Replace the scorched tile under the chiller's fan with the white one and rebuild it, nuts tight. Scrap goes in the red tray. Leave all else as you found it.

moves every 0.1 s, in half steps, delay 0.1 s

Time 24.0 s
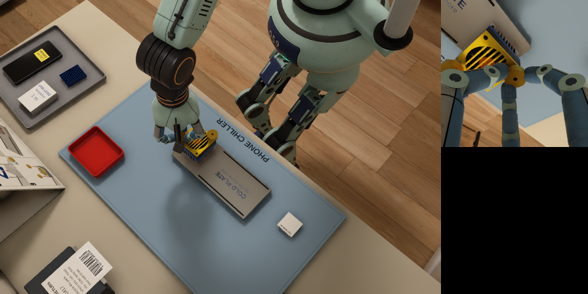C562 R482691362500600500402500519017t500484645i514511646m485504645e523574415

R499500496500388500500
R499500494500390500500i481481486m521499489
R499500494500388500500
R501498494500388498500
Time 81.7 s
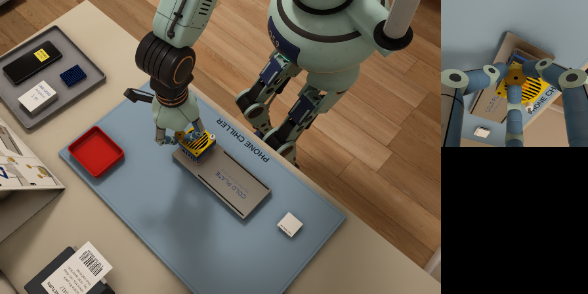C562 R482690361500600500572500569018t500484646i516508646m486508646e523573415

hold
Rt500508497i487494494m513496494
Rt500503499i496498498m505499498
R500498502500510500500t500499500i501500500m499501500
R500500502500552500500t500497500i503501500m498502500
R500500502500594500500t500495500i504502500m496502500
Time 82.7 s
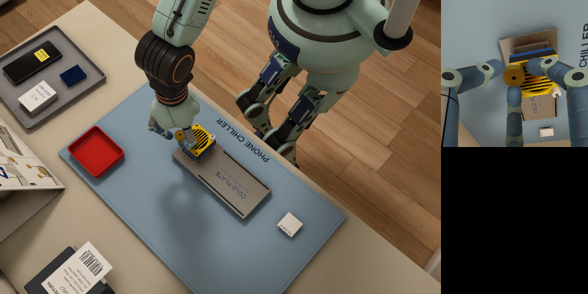C562 R482690361500600500599500485032t500476646i521512647m479512646e523573415

R500500500500616500500
R500500500500614500500
R500500500500616500500
R500500500500616500500
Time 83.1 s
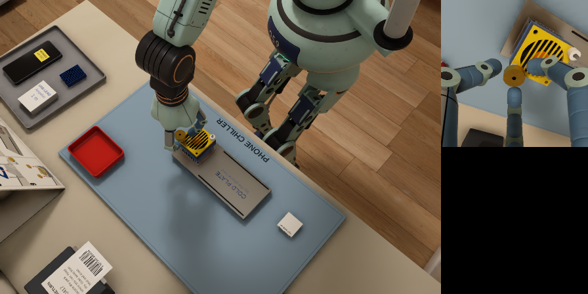C562 R482690361500600500551500414033t500476646i521512647m479512646e523573415

R500500500500616498500
R500500500500616498500
R500500500500618500500
R500500500500618500500
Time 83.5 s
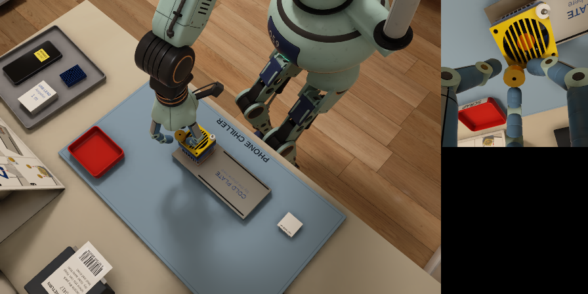C562 R482690361500600500466500406033t500476646i521512647m479512646e523573415

R500500500500616500500
R498500500500614500500
R500500500500616500500
R500500500500614500500
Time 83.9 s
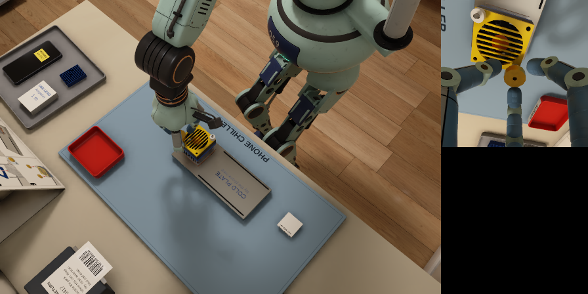C562 R482690361500600500406500467033t500476646i521512647m479512646e523573415

R500500500500616500500
R500500500500616500500
R500500500500614502500
R500500500500614502500
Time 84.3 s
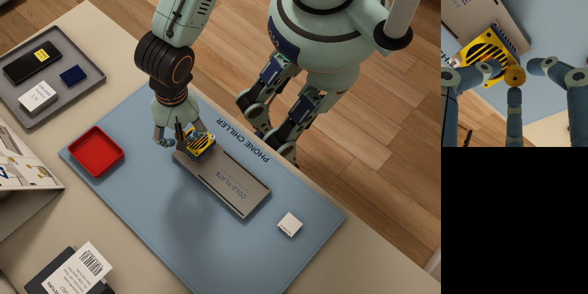C562 R482690361500600500415500552033t500476646i521512647m479512646e523573415

R500500500500614500500
R500500500500616500500
R500500500500614500500
R500500500500606500500
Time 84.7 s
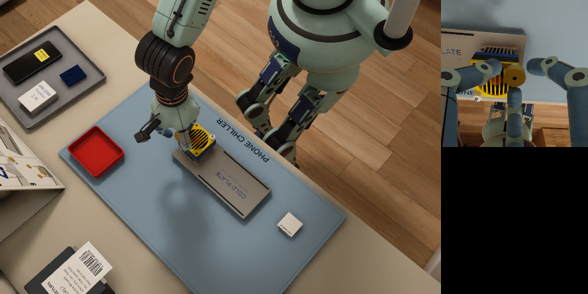C562 R481690361500600500486500599033t500476646i521512647m479512646e523573415

R500500500500568500500
hold
hold
hold
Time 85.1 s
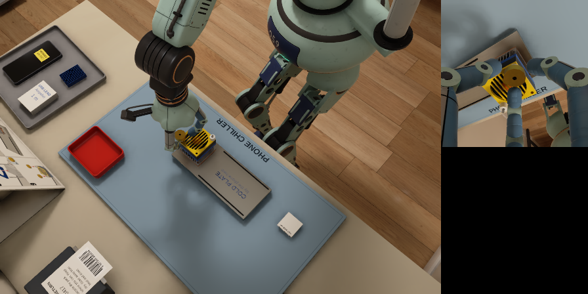C562 R482690361500600500526500597033t500476646i521512647m479512646e523573415

Rt500504500i495498500m504498500
hold
Rt500504500i495498500m504498500
R500500500500490500500t500504500i495497500m504497500
R500500500500450500500t500504500i498498500m504497500
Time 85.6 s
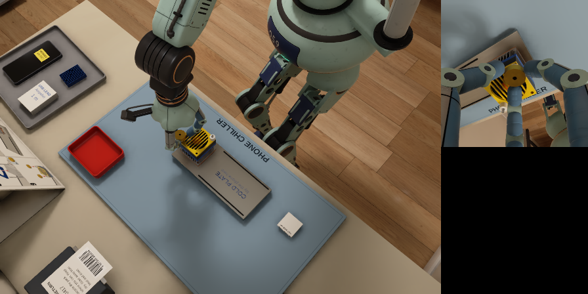C562 R482690361500600500525500597024t500480646i517510647m482510647e523573415

R500500500500408500500t500502500i500500499m504497500
R500500500500390500500i496497498m503499499
R500500500500386500500t500506497i489493495m510497495
R500500500500384500500t500511495i483489491m516494491
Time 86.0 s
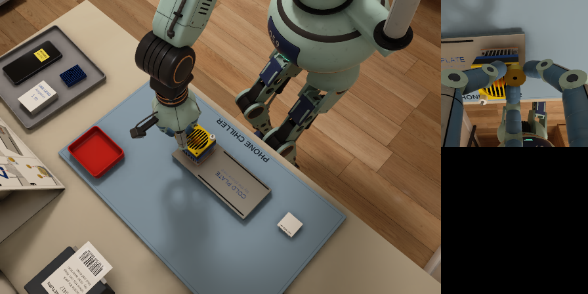C562 R482690361500600500458500591021t500482647i516510647m484507647e523573415

R500500500500384500500t500512494i482489490m518494490
R500500498500384500500m517494491
R500498498500386500500m517495491
R498498498500384500500i483488490
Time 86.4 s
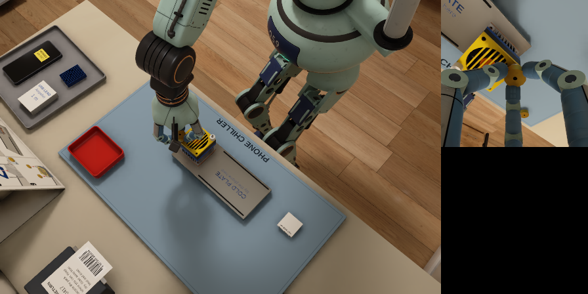C562 R482690361500600500403500525018t500484645i515510647m484507646e523573415

R498500498500386500500m518495491
R500498498500384500500
R500498498500384500500
R500498498500382500500
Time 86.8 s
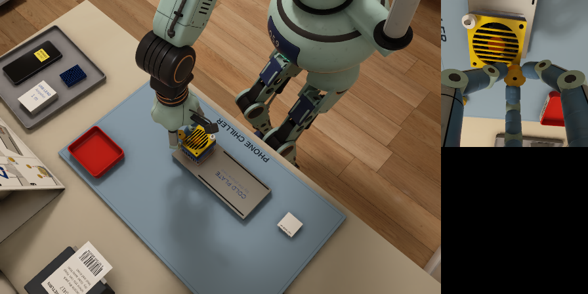C562 R481690361500600500419500441018t500483646i515509647m484507646e523573415

R500498498500386500500
R500498498502386500500m518496491
R502498498502386500500
R502498498500382500500
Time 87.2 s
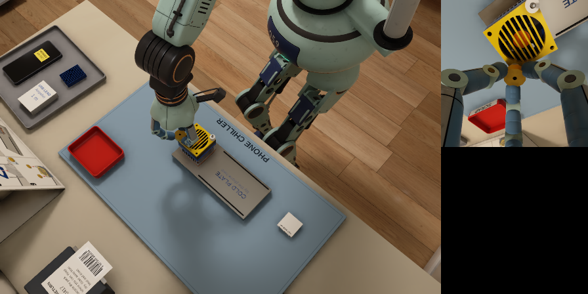C562 R481690361500600500493500400018t500483646i515509647m485507646e523573415

R502498498500382500500m519497491
R502498500500384500500
R502498500500384500500
R502498500502386500500
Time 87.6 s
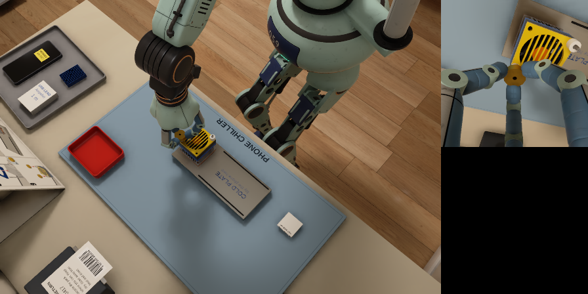C562 R481690361500600500574500432018t500483646i515508647m485508646e523573415

R502498500502386500500
R502498500500384500500
R502498500500386500500
R502498500500386500500
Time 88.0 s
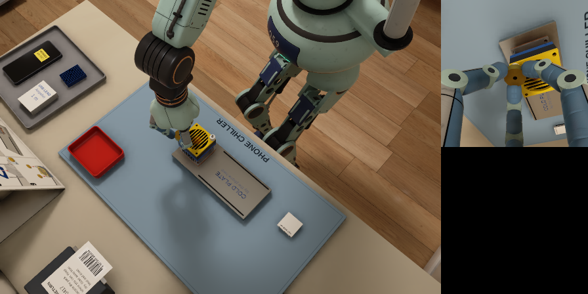C562 R481690361500600500599500513018t500483646i516508647m486508646e523573415

R500498502500394500500i482491490
R500498502500434500500
R500498502500476500500
hold
